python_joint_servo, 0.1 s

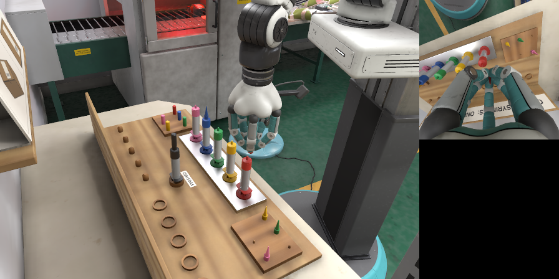R joints -42 32 114 1 35 0, 418 325 194, 0 0 -100, 75 66 0, 2, tips 0 -9 146, 9 -3 145, 6 8 145, -5 6 146, -7 -3 145. Torso joints 789. Base. Camera 554 879 588, -7 -82 -56, -100 8 1
arm.servo_j([-0.733, 0.552, 1.983, 0.009, 0.605, 0.006])
arm.gripper.move(0.002)
arm.move_thumb(0.000, -0.009, 0.146)
arm.move_index(0.009, -0.003, 0.145)
arm.move_middle(0.006, 0.008, 0.145)
arm.move_ring(-0.005, 0.006, 0.146)
arm.move_little(-0.007, -0.003, 0.145)
torso.move(0.789)
base.move(0.000, 0.000, 0.000)

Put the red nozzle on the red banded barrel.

arm.servo_j([-0.712, 0.525, 2.012, 0.003, 0.607, -0.011])
arm.gripper.move(0.000)
arm.move_thumb(0.000, 0.002, 0.138)
arm.move_index(-0.005, 0.002, 0.135)
arm.move_middle(-0.003, -0.006, 0.135)
arm.move_ring(0.006, -0.007, 0.135)
arm.move_little(0.005, 0.002, 0.137)
